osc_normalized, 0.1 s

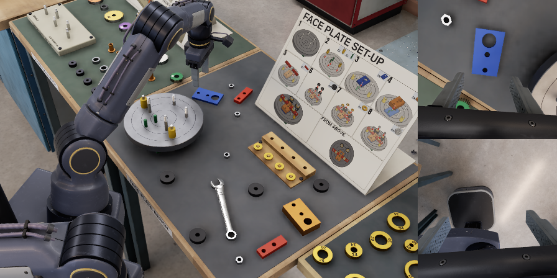R 399 -198 310, 0 0 -100, 0 -100 0, 110. L 166 697 82, 0 0 -100, -1 -100 0, 66. Base. Camera 650 -456 1046, -26 66 -70, 93 36 -1

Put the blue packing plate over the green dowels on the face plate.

[0.000, 0.000, 0.000, 0.000, 0.000, 0.000, -1.00, 0.002, -0.004, -0.053, 0.000, 0.000, 0.000, -0.20, 0.000, 0.000, 0.000]
